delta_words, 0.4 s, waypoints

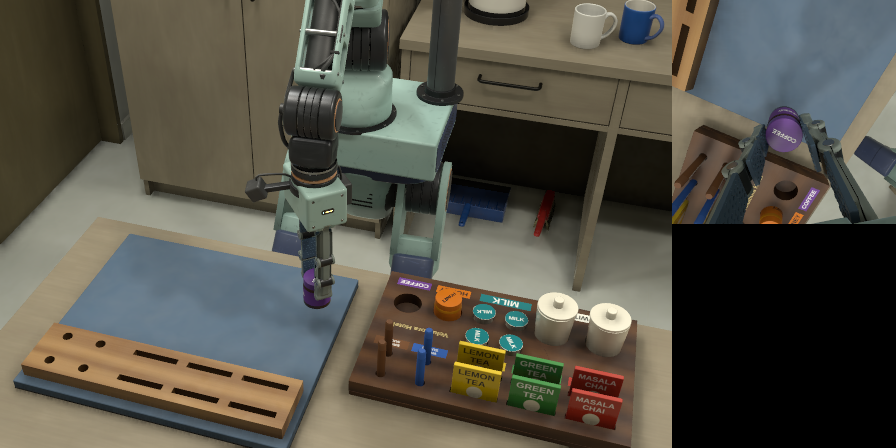R -29 857 978, 0 100 -1, -39 1 92, 41. Base. Camera 965, 0 61 79, 100 0 0

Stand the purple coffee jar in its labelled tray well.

R right 98 down 4 away 15 tipaway 0 close 5
